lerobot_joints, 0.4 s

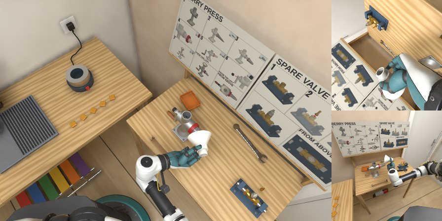R joints -37 49 123 -33 -101 -88, 224 -559 1097, 30 -89 35, -13 -40 -91, 23, tips 15 19 124, 15 71 125, 6 45 63, -10 43 56, -22 41 51. Torso joints 451. Base. Camera -18 -376 1968, 45 -9 -89, -19 -98 0
{"j1.pos": -36.8, "j2.pos": 49.1, "j3.pos": 123.2, "j4.pos": -33.1, "j5.pos": -101.5, "j6.pos": -88.1, "grip.pos": 24, "thumb_x.pos": 15.0, "thumb_y.pos": 19.3, "thumb_z.pos": 124.4, "index_x.pos": 14.8, "index_y.pos": 70.8, "index_z.pos": 125.4, "middle_x.pos": 6.4, "middle_y.pos": 44.8, "middle_z.pos": 62.5, "ring_x.pos": -10.0, "ring_y.pos": 43.2, "ring_z.pos": 55.6, "little_x.pos": -21.7, "little_y.pos": 41.3, "little_z.pos": 50.8, "t1.pos": 451.0, "forward.pos": 0.0, "left.pos": 0.0, "turn_left.pos": 0.0}

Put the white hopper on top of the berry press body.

{"j1.pos": -27.3, "j2.pos": 39.0, "j3.pos": 118.3, "j4.pos": -46.9, "j5.pos": -89.8, "j6.pos": -74.8, "grip.pos": 9, "thumb_x.pos": 16.9, "thumb_y.pos": 41.1, "thumb_z.pos": 119.4, "index_x.pos": 17.9, "index_y.pos": 48.4, "index_z.pos": 119.3, "middle_x.pos": 6.4, "middle_y.pos": 44.8, "middle_z.pos": 62.4, "ring_x.pos": -10.4, "ring_y.pos": 42.7, "ring_z.pos": 55.7, "little_x.pos": -21.0, "little_y.pos": 40.5, "little_z.pos": 51.5, "t1.pos": 451.0, "forward.pos": -0.1, "left.pos": 0.0, "turn_left.pos": 0.0}
